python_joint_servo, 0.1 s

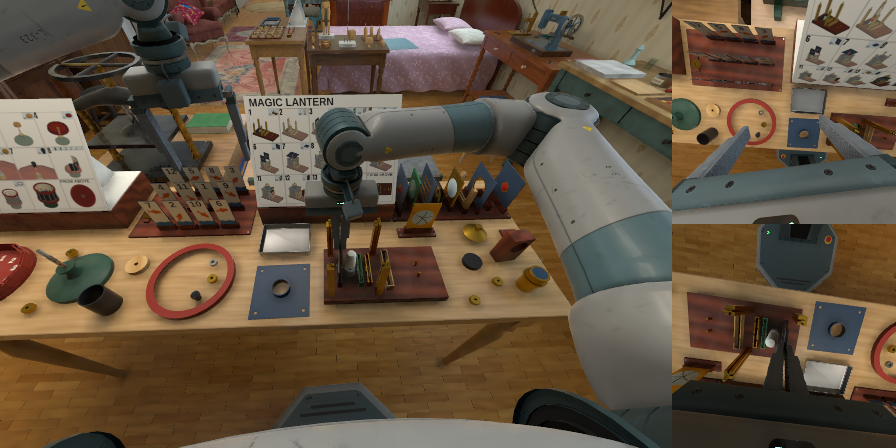R joints 90 23 -87 123 -89 92 -78, 459 -40 154, 0 0 -100, 4 100 0, 5. L joints 105 41 -85 102 -75 101 -107, 583 219 309, 0 0 -100, 18 -98 0, 128. Torso joints 692. Base. Camera 134 -5 605, 65 -5 -76, -8 -100 0
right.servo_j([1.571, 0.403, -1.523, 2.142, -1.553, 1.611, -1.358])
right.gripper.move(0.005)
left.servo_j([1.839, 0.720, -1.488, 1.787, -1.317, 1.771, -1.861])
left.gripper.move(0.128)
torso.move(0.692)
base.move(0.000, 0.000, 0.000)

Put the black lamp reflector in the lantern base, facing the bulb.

right.servo_j([1.569, 0.403, -1.522, 2.138, -1.545, 1.612, -1.362])
right.gripper.move(0.000)
left.servo_j([1.840, 0.721, -1.488, 1.788, -1.317, 1.771, -1.860])
